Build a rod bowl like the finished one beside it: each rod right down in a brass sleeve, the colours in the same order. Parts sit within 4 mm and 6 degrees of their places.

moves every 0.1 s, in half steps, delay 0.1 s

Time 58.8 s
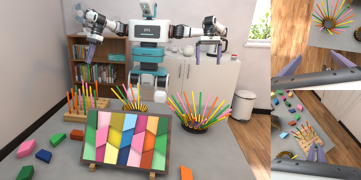C523 R433575533469591473437502578009e420512618 L620582542502597474400500490128e664540614

R591466535493474511500
R593476533493474513500
R596484530491474512500
R598494528491472512500e526472494
R599502526491472512500
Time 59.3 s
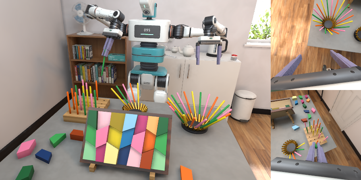C523 R458569542467584457420499560009e424504620 L620582542503597474400500490128e664540614

R599512523491472512500
R598520518491470512500
R597530516491470514500
R596538512489470514500
R593546507489470512500
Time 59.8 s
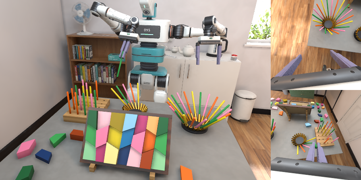C523 R485576547470575441407492536009e438501611 L620582542503597474400500490128e664540614

R589552504491470512500
R586560501491470514500
R582564498489470514500
R576570493489470512500
R570574489489472512500
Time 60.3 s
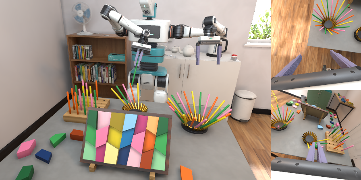C523 R508592547480565427402482511009e457509598 L620582542503597474400500490128e664540614

R563580484491474512500
R556580480491474510500
R537566480494480507500
R518546484497488505500
R506522491497494503500
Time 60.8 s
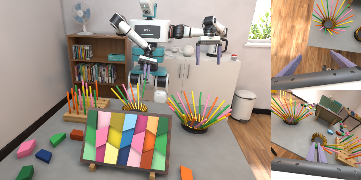C523 R520611542489559420404473494009e471522592 L620582542503597474400500490128e664540614

R502506498
hold
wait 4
R498500500
hold
hold
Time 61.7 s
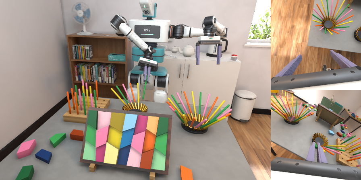C523 R520612542490558419404473493009e472522592 L620582542503597474400500490128e664540614

hold
R493518484
R488534471
R490532473
R494520482
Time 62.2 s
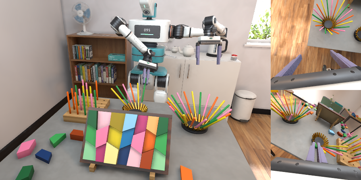C523 R518617537490558419404473493009e471526591 L620582542503597474400500490128e664540614

R494522482
R493528478e491526496
R494526480e489534495
R495518485e486528497
R498510491
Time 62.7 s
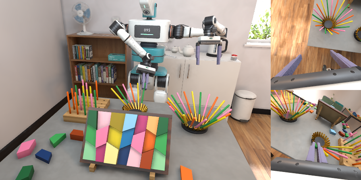C523 R517623532490558419404473493009e469532590 L620582542503597474400500490128e664540614

hold
hold
hold
R498502498500500500519
hold
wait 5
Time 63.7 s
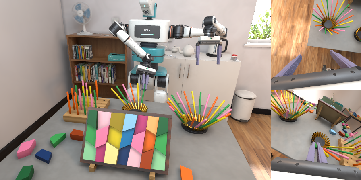C523 R517623532490558419404473493017e469533590 L620582542503597474400500490128e664540614

hold
R504486501500500498500
R508462500
R490442500503508497500
R453430500506516493500
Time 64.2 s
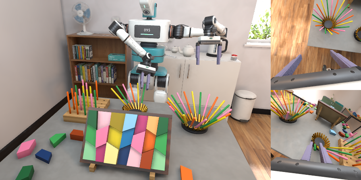C523 R518618532490558419404474493028e467528591 L620582542503597474400500490128e664540614

R424428501509522490500
R409434502509526490500
R405442503509526488500
R401450502511528488500
R395456503511530488500
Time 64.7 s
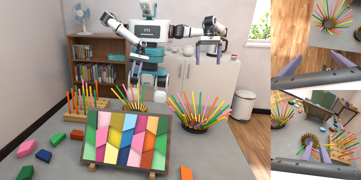C523 R496600532480566428402484513028e447514599 L620582542502597474400500490128e664540614

R395462503511530486500
R393468502511530486500
R391474502511532488500
R389480501511532488500
R388486503511532486500
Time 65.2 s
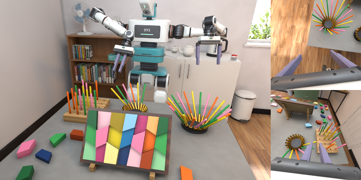C523 R467591533470576443408493539028e428511612 L620582542502597474400500490128e664540614

R388494503511530486500
R388502503511530488500
R388510503511530488500e467512527
R390518504509528488500e472514524
R395530503509526490500
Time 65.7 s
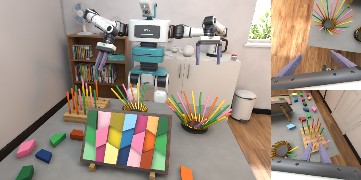C523 R436591534467586460422499563028e417514621 L620582542502597474400500490128e664540614

R399544504509526490500
R420550502508522492500
R450548503505514495500
R477534501502508498500
hold
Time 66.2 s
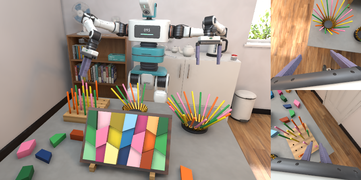C523 R415603534468591473435500576028e414522621 L620582542503597474400500490128e664540614

hold
hold
hold
hold
R500540500
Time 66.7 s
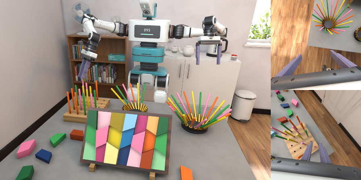C523 R415603534467591473436500577028e414522621 L620582542503597474400500490128e664540614

R500576500
R498574500
R500546500
R502522500
R500508500
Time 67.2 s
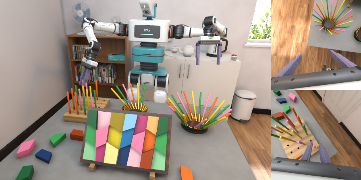C523 R415618534467591473436500577028e414528618 L620582542503597474400500490128e664540614

hold
R500500500500500500472
hold
hold
hold
hold
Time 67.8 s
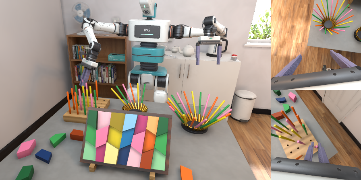C523 R415618534467590473436500577009e414528618 L620582542503597474400500490128e664540614

hold
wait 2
R500486500
R500470500
R500448500
R503434503e499464514
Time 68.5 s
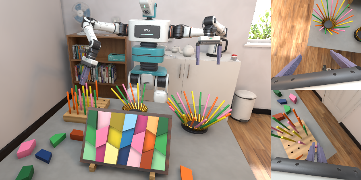C523 R415612534467590473436500577009e414526619 L620582542503597474400500490128e664540614

R519424506497492503500
R539422511496484509500
R560426518497480512500
R576434519497478512500
R588446520497476514500
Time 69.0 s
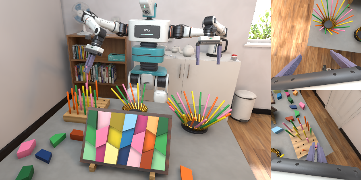C523 R427592538465587465426497567009e414515624 L620582542503597474400500490128e664540614

R592454521495476513500
R596460520495476513500e532462487
R599466516497474514500e539462480
R601474515496474516500e545466473
R604480513495474515500e550472468
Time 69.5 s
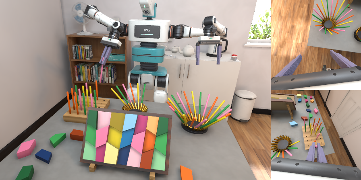C523 R454582543463580453413488548009e423505620 L620582542503597474400500490128e664540614

R606484510495472515500e557474466
R605490509495472515500e564478463
R607498506495472515500
R608502502495470515500
R607510500495470515500
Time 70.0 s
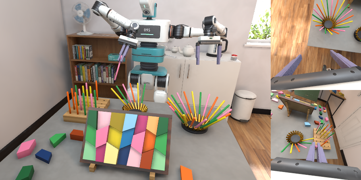C523 R483579545466571439406476525009e442500610 L620582542503597474400500490128e664540614

R605516497495470515500
R604524493494470517500
R603530489494468517500
R600538484494468517500
R595546479495470515500
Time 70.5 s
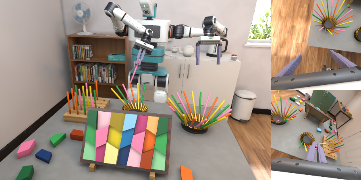C523 R511587543474563426408461499009e466503600 L620582542503597474400500490128e664540614

R588556475495470515500
R580564471495470515500e554566471
R567574468495472515500e526598465
R548582468495474513500e511612468
R526572475496480509500e502586480
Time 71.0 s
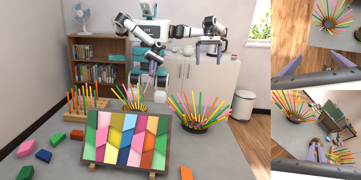C523 R531605535485556418417448479009e479524592 L620582542503597474400500490128e664540614

R508552483497486505500e492554490
R500526492e489528495
R497508497
hold
hold
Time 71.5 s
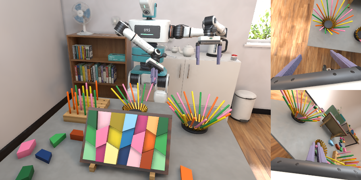C523 R532612533489554417420446475009e478532590 L620582542503597474400500490128e664540614

R493508494
R486516489
R487518487
R492516488
R494514488
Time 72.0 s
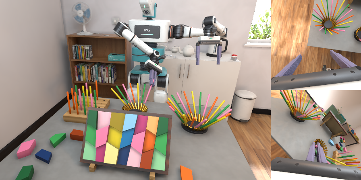C523 R530615531489555417420446475009e477534590 L620582542503597474400500490128e664540614

R492516488
R489522485
R488528481
R487526483
R491518486
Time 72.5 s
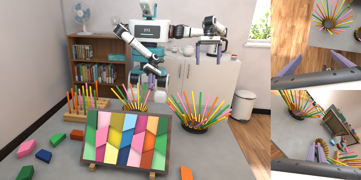C523 R527621526489554417420446475009e476538590 L620582542503597474400500490128e664540614

R494510492
hold
hold
R498502500500500500500
hold
R498502498500500500519
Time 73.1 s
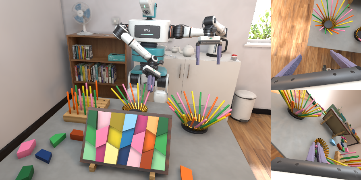C523 R526622526490554417420446475009e476538590 L620582542502597474400500490128e664540614

hold
hold
hold
hold
hold
R504496501
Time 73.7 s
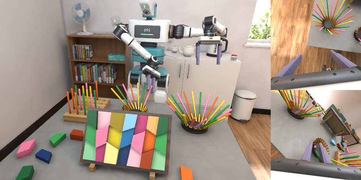C523 R526623525489554417420446475028e476539590 L620582542503597474400500490128e664540614

R514478503
R521458505500502498500
R507434506503508495500
R484420507505514489500
R450424505505518485500
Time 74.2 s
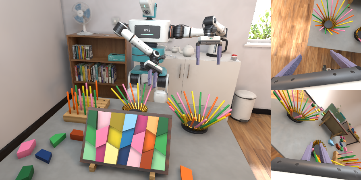C523 R527609526487556418416450478028e474530590 L620582542502597474400500490128e664540614

R425438506505518485500
R409450504508520483500
R405460503508520483500
R401468502506522483500
R399476502506522483500
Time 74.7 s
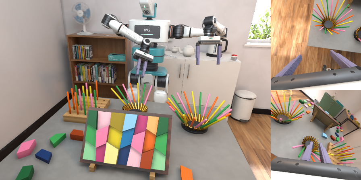C523 R504596528482564425407465492028e451519596 L620582542502597474400500490128e664540614

R399480502508522483500
R397484503508522483500
R397490503508522481500
R395494503508524481500
R397498503508522483500
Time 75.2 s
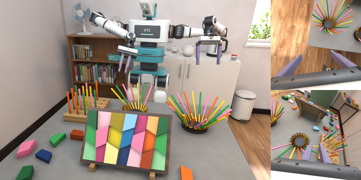C523 R476592528480572434402482510028e428518608 L620582542502597474400500490128e664540614

R397502501506522483500
R397510501506522483500
R399516504507520485500
R401526504507518485500
R409536502505518487500
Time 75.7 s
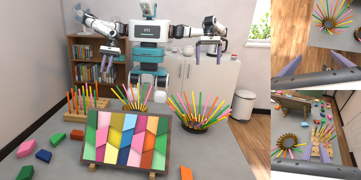C523 R448595529480580443404496528028e413522621 L620582542502597474400500490128e664540614

R436542502504514491500
R465538500503508495500
R485522501
hold
hold
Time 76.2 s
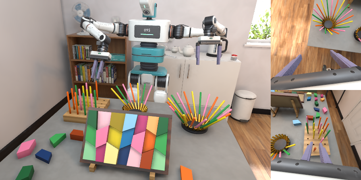C523 R438603529480582446406500534028e410527624 L620582542503597474400500490128e664540614

hold
hold
hold
R500540498500500498500
R500576500
R500574500
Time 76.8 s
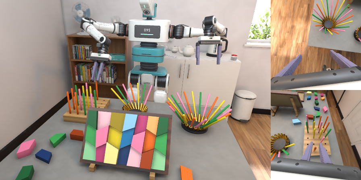C523 R439611529481582447406500534028e410531623 L620582542503597474400500490128e664540614

R500546500
R502522500
hold
R500500500
R500500500500500500472
hold
R500500500
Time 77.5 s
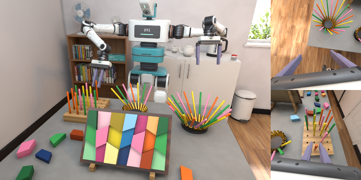C523 R439617529481582446406500534028e411534621 L620582542503597474400500490128e664540614

hold
hold
hold
hold
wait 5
R502488500
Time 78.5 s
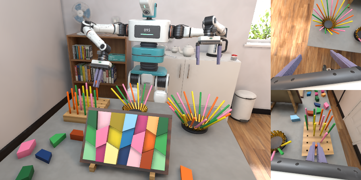C523 R439617529480582446406500534008e411534621 L620582542503597474400500490128e664540614

R502472500
R500448500e498470510
R502432500e497462514
R519422498499492506500
R540420497499482512500
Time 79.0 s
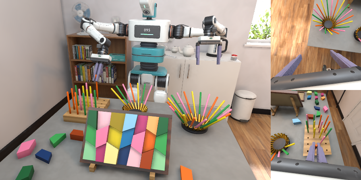C523 R440603529481581445405499532008e411526624 L620582542503597474400500490128e664540614

R561424493501476515500
R576432491500474516500
R584442490500472516500
R592450490500470516500
R598460492500470518500e552464462
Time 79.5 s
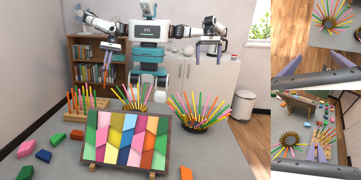C523 R461586527483579441402484508008e419517617 L620582542503597474400500490128e664540614

R600468492498470518500e556468461
R602478492498470518500e558474462
R602484492500470516500
R604492495500470516500
R604500495500468518500
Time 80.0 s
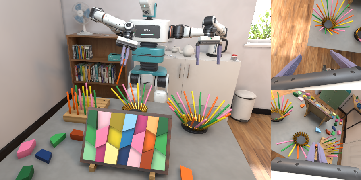C523 R489580525487576436407468480008e436510607 L620582542503597474400500490128e664539614

R602508494498468518500
R601514496498468518500
R599524498500468518500
R597530497500470518500
R595540497498470516500
